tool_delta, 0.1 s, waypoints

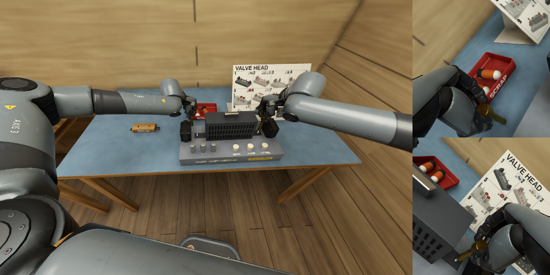R 254 392 464, 2 100 3, -15 -3 99, 15, tips 17 32 123, 25 63 124, 6 64 124, -14 43 56. L -79 465 566, 1 100 1, -36 1 -93, 20, tips 17 -28 124, 25 -65 125, 6 -64 125, -13 -40 66. Camera 1357, 0 75 66, 100 0 0

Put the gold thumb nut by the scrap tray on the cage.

R500502504500500500485t504526491i499485495m500485493r500500500 L500501503500500500493t500497500i499505500m500504500r500500500
